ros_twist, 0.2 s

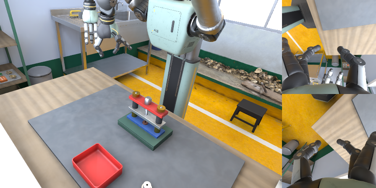R 465 -214 225, 0 0 -100, 50 87 0, 43, tips 0 -31 145, 23 103 129, 0 29 147, -23 103 129. L 496 -8 222, -14 -18 -97, 98 -17 -11, 45, tips 0 33 145, 23 -102 129, 0 -31 147, -23 -102 129. Base. Camera 949 687 532, -59 -60 -54, -74 66 8

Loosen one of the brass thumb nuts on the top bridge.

right_twist: {linear: {x: 0.000, y: 0.000, z: 0.000}, angular: {x: 0.00, y: 0.00, z: 0.00}}
right_gripper: {position: 0.043}
right_thumb: {thumb_x: 0.000, thumb_y: 0.000, thumb_z: 0.000}
right_index: {index_x: 0.000, index_y: 0.000, index_z: 0.000}
right_middle: {middle_x: 0.000, middle_y: 0.000, middle_z: 0.000}
right_ring: {ring_x: 0.000, ring_y: 0.000, ring_z: 0.000}
left_twist: {linear: {x: 0.066, y: 0.058, z: 0.037}, angular: {x: 0.38, y: -0.28, z: 0.15}}
left_gripper: {position: 0.045}
left_thumb: {thumb_x: 0.000, thumb_y: 0.000, thumb_z: 0.000}
left_index: {index_x: 0.000, index_y: 0.000, index_z: 0.000}
left_middle: {middle_x: 0.000, middle_y: 0.000, middle_z: 0.000}
left_ring: {ring_x: 0.000, ring_y: 0.000, ring_z: 0.000}
cmd_vel: {linear: {x: 0.000, y: 0.000}, angular: {z: 0.00}}
